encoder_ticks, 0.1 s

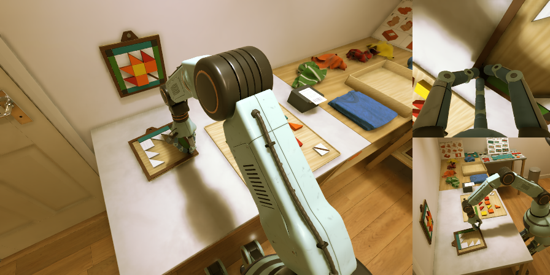R joints -5 39 82 -3 63 -3, 494 42 39, -24 -5 -97, 96 16 -24, 14, tips 0 -13 144, 15 6 146, -15 6 146. Torso joints 221. Base. Camera 45 177 664, 58 -27 -77, -43 -90 0
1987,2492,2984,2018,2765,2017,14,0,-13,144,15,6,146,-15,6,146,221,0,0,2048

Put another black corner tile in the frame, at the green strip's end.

1987,2497,2976,2018,2766,2017,0,0,-12,145,7,4,143,-7,4,143,221,0,0,2048
